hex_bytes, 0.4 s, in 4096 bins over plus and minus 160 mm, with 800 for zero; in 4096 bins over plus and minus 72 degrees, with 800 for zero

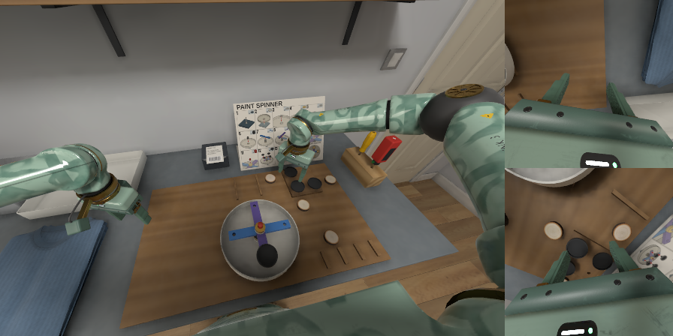R 146 484 421, -1 100 -2, -83 1 56, 73. L -331 435 217, 0 100 1, -99 0 15, 70. Base. Head -12 47. Camera 603, 0 73 68, 100 0 0

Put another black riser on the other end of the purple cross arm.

4C78BA9957FD80176E5518008008008008008005DB800800800800800
